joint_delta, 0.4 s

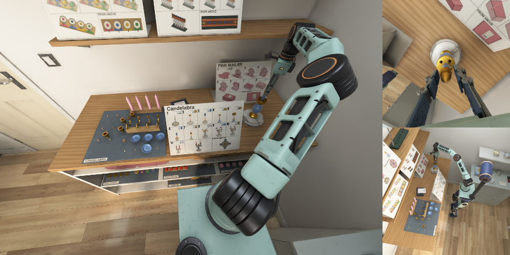R joints 53 58 46 47 -38 86 -74, 561 -388 252, 0 0 -100, 80 -60 0, 38. Torso joints 435. Base. Head -7 53. Camera -6 127 714, 60 -7 -80, -11 -99 0

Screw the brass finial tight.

R517518556504451510125501
